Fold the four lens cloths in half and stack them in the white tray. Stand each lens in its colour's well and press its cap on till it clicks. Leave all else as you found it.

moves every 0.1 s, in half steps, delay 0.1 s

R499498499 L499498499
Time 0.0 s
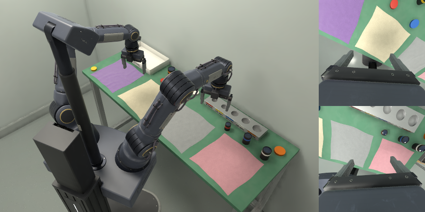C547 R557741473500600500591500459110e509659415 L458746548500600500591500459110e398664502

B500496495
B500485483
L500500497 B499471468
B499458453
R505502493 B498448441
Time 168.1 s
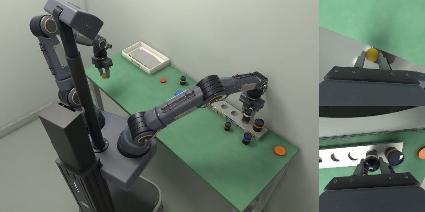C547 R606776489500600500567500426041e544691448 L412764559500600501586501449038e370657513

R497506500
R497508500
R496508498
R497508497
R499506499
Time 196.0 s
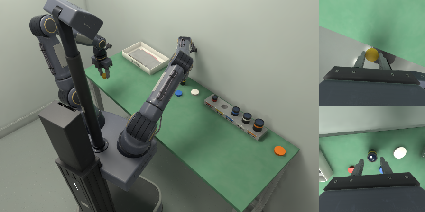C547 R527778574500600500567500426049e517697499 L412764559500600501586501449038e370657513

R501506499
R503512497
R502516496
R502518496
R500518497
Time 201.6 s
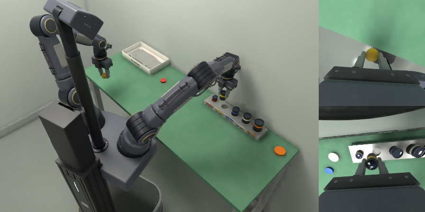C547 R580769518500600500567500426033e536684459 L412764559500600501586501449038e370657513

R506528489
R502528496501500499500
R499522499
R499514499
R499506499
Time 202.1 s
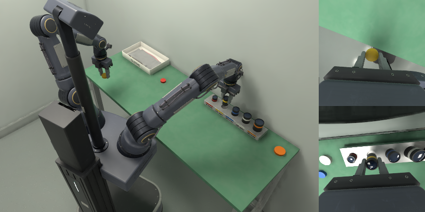C547 R582776516500600500567500426033e538686458 L412764559500600501586501449038e370657513

hold
hold
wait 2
R496500498
R494504500
R497506500
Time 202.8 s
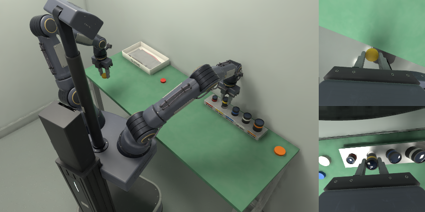C547 R582778516500600500567500426033e539686459 L412764559500600501586501449038e370657513

R497506500
R499506499
R499508499
R499508499
R499506499
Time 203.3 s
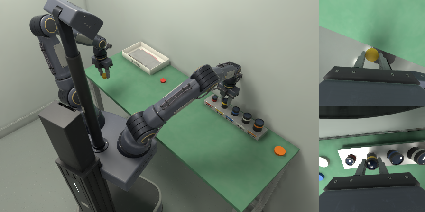C547 R582780516500600500567500426033e539687459 L412764559500600501586501449038e370657513

R499506499
R497508500
R497508500
R499506499
R499506499
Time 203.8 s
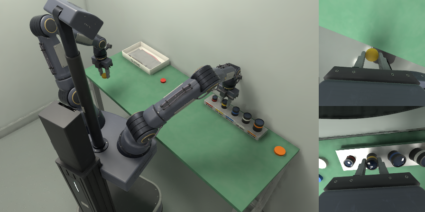C547 R582783516501600500567500426033e540688460 L412764559500600501586501449038e370657513

R499508499
R499508499
R499508499
R497506500
R497506500
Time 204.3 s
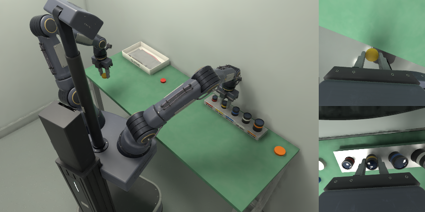C547 R582785516500600500567500426033e540689460 L412764559500600501586501449038e370657513

R499506499
R499498499
hold
hold
hold
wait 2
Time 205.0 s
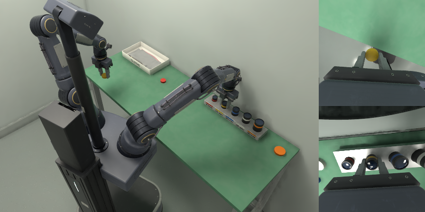C547 R582785516500600500567500426033e540689460 L412764559500600501586501449038e370657513

R499498499500500500514
R499498499500500500512
hold
hold
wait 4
R497490500
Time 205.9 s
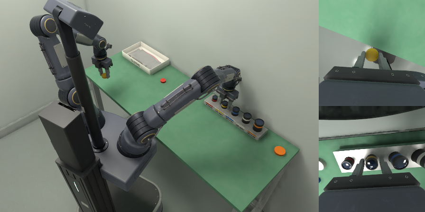C547 R582785516500600500567500426045e540689460 L412764559500600501586501449038e370657513

R497480500
R497464500
R497456500
R490452507
R479456516500500500519
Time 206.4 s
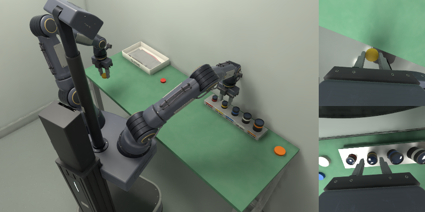C547 R582778516500600500567500426045e539687459 L412764559500600501586501449038e370657513

R461470532
R447488545
R442498552
R440500553
R441498551
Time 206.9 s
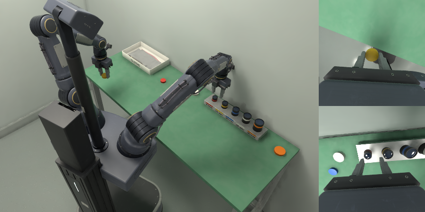C547 R570773527500600500567500426045e534683463 L412764559500600501586501449038e370657513

R439500552
R443504551
R445508549
R445516549
R446524548e494522541
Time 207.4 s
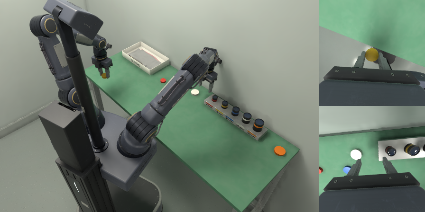C547 R554775543501600500567500426064e529685475 L412764559500600501586501449038e370657513

R448528547
R454530541501500501500
R469532528
R484536515
R493532504500500500500
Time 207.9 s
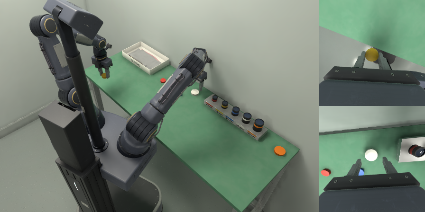C547 R544783552500600500567500426064e528689482 L412764559500600501586501449038e370657513

R499522499
R500510497
hold
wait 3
R499502499
R500504497
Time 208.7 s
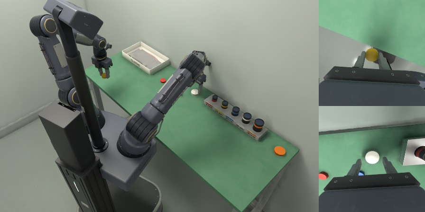C547 R544787552500600500567500426064e528692485 L412764559500600501586501449038e370657513

R500510497
R501512499
R501514499
R501512499
R500514497
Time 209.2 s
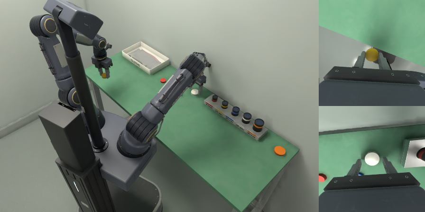C547 R544790552500600500567500425064e529693485 L412764559500600501586501449038e370657513

R500514497
R499510499
R499506499
hold
hold
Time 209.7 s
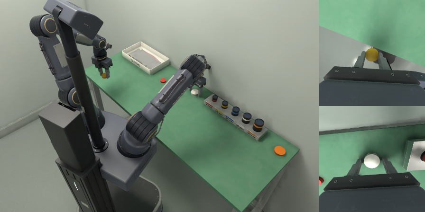C547 R545793552500600500567500426064e529695486 L412764559500600501586501449038e370657513

R499500499500500500460
R499500499500500500460
R499498499500500500460
hold
R499498499500500500460
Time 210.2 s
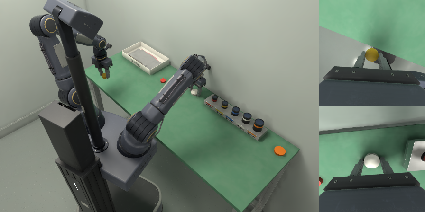C547 R544794552500600500567500426047e529695486 L412764559500600501586501449038e370657513

R499498499500500500490
R499498499500500500490
R500498497501500499490
hold
hold
R500498500
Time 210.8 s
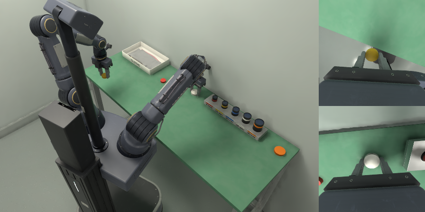C547 R544794552500600500567500426046e529694486 L412764559500600501586501449038e370657513

hold
hold
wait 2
R499492499
R499486499
R499476499
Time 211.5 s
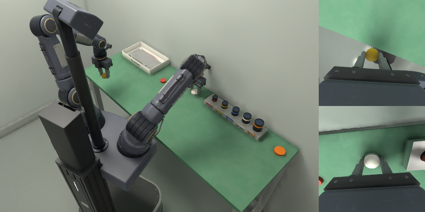C547 R545792552500600500567500425046e529694486 L412764559500600501586501449038e370657513

R499468499
R499456499499500501500
R500450497
R505444493
R511444485
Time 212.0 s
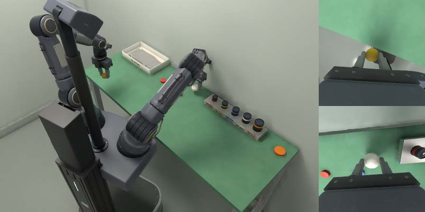C547 R545783552500600500567500426046e528690484 L412764559500600501586501449038e370657513

R527450470
R540458458
R547464450
R548466449
R550468447e515488460
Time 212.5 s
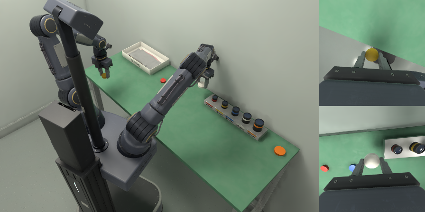C547 R555770542500600500567500426046e529683473 L412764559500600501586501449038e370657513

R551474449e516492461
R551484446e515496465
R553494445
R554498443
R554498443
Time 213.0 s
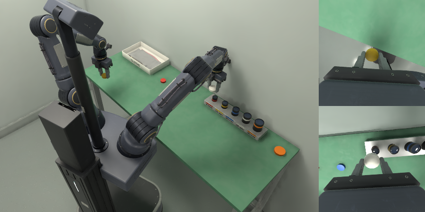C547 R567767529500600500567500426046e532681465 L412764559500600501586501449038e370657513

R553498445
R553498445
R553498445
R551500443
R551498446
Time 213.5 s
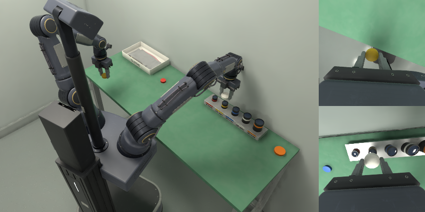C547 R582767514499600500567500426046e535682457 L412764559500600501586501449038e370657513

R553498445
R553498445
R550500445
R548498446
R547498450
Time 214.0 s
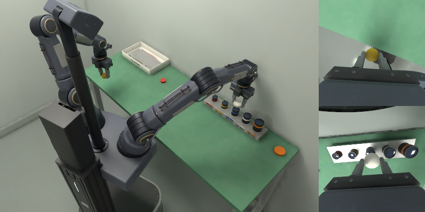C547 R597767498500600500567500426046e539685451 L412764559500600501586501449038e370657513

R541500455
R535502464
R524504473
R515508481
R508510488
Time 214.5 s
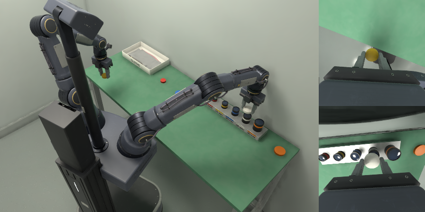C547 R606768490499600500567500425046e542688449 L412764558500600501586501449038e370657513

R502510496
R497506500
R497502500
hold
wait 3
R499502501
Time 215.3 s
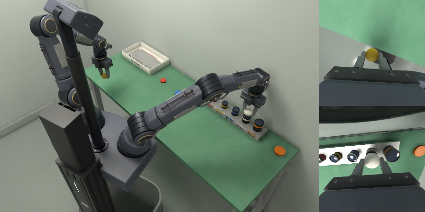C547 R606770489500600500567500425046e543689448 L412764558500600501586501449038e370657513

R499506501e504506496
R497506500
R497506497
R497506497
R499506499
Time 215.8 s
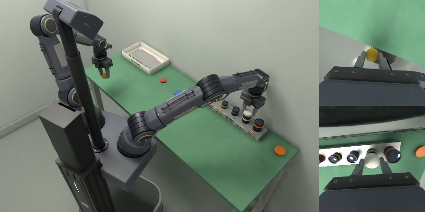C547 R606772489500600500567500425046e544690448 L412764558500600501586501449038e370657513

R497504500
R497504500
R499504499
R499506499
R499506499
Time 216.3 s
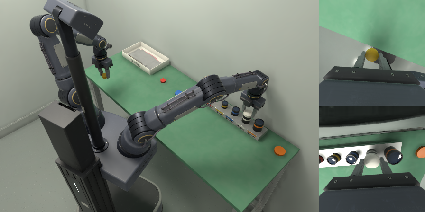C547 R606774489500600500567500425046e544691448 L412764558500600501586501449038e370657513

R497506500
R497506500
R497504500
R497504497
R497506497
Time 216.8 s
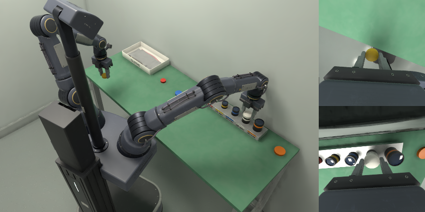C547 R606776489500600500567500425046e545691448 L412764559500600501586501449038e370657513

R499506499
R497506500
R497506500
hold
R499498499
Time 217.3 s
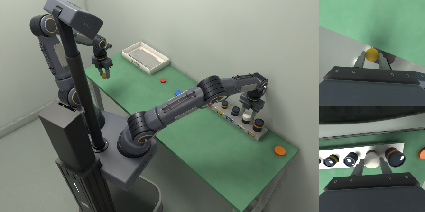C547 R606777489500600500567500425046e545692448 L412764558500600501586501449038e370657513

hold
hold
R497498500
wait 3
R499500499
hold
R499502499
hold
R499504499
hold
R499506499
hold
R499508499
hold
R499510499
hold
R499512499
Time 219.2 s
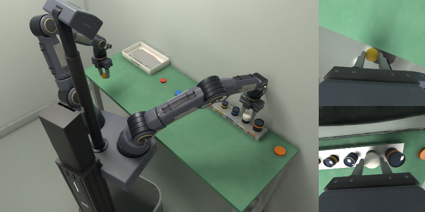C547 R606777489500600500567500425046e545692448 L412764559500600501586501449038e370657513

hold
R499512499
R499514499
hold
R499516499
hold
R499518499
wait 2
R499512499
R497508500
R497502500
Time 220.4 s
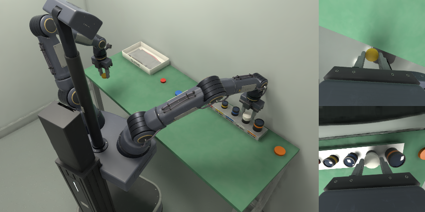C547 R606777489500600500567500425046e545692448 L412764559500600501586501449038e370657513

R497498500
R497494497
R497492497
hold
R497494500
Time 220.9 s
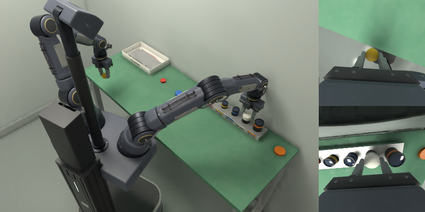C547 R606777489499600500567500426046e545692448 L412764559500600501586501449038e370657513

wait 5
R499498499
R499500499
R497502500
R497502500
hold
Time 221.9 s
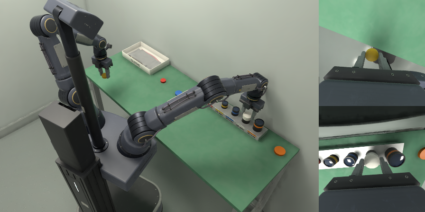C547 R606777489500600500567500425046e545692448 L412764558500600501586501449038e370657513

hold
R499498499500500500514
R499498499500500500509
hold
hold
hold
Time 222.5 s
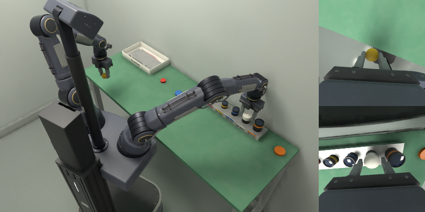C547 R606777489500600500567500425055e545692448 L412764558500600501586501449038e370657513

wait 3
R497492500
R497484500
R497476500
R494470500500500500504
R486470505
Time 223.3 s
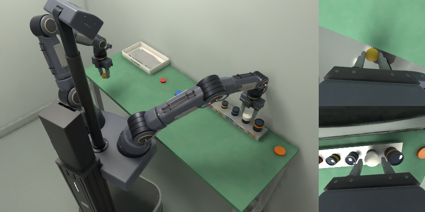C547 R606774489500600500567500425055e544691448 L412764558500600501586501449038e370657513

R474474510
R458486519
R443496527
R432500532
R429500532
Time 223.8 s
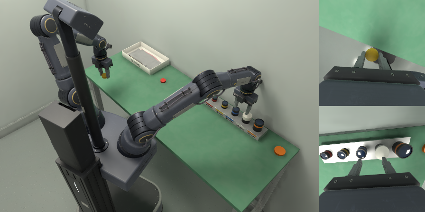C547 R594771495500600500567500426059e539683448 L412764559500600501586501449038e370657513

R427502533501500499500
R426502534
R424502536
R426502534
R427504536
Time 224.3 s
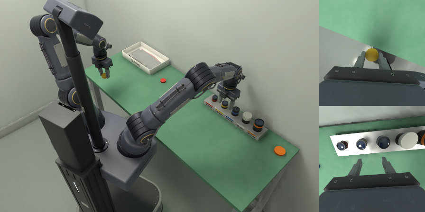C547 R577771504500600500567500425059e533677449 L412764559500600501586501449038e370657513

R431502537
R435506542e493498519
R436508549e497502524
R438510550
R438508550
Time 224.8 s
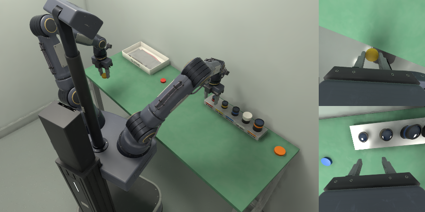C547 R560773516500600500567500425059e530675454 L412764559500600501586501449038e370657513

R439508549
R438510550
R439510549
R436510549
R438508550
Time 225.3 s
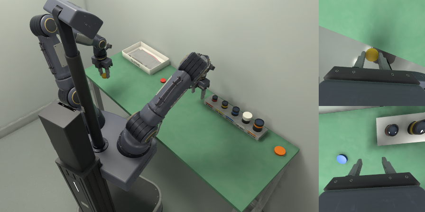C547 R542777531500600500567500425059e526676466 L412764559500600501586501449038e370657513

R441508548
R439510549
R441510548
R441508548e486518542
R445508544
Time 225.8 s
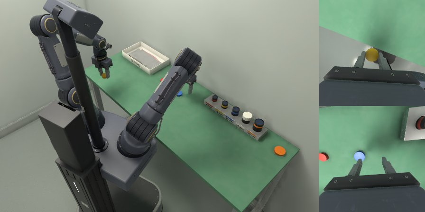C547 R528779543500600500567500425059e523678476 L412764559500600501586501449038e370657513

R457514533
R471518521
R484524512
R494526505
R497522500
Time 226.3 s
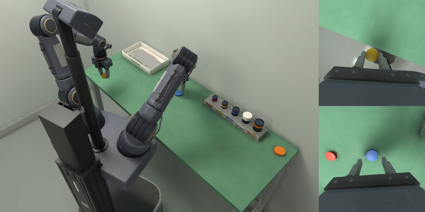C547 R519784550500600500567500425059e520682484 L412764559500600501586501449038e370657513

R500516497
R500508497
hold
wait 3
R500502497
R500506497
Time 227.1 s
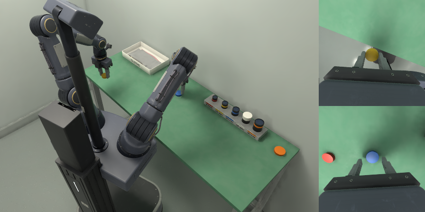C547 R519787550500600500567500426059e520684486 L412764559500600501586501449038e370657513

R503510497
R503512497
R503514497
R500514497
R500514497
